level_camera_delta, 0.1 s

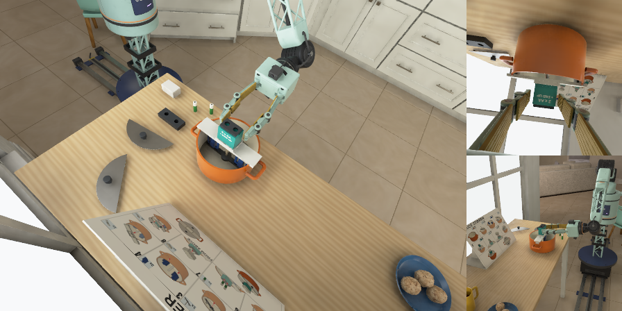R 74 524 409, -60 18 -78, 79 0 -61, 76. Base. Camera 1539, 10 86 50, 99 -12 0

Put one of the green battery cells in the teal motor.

R509486531504504489462 B500500500
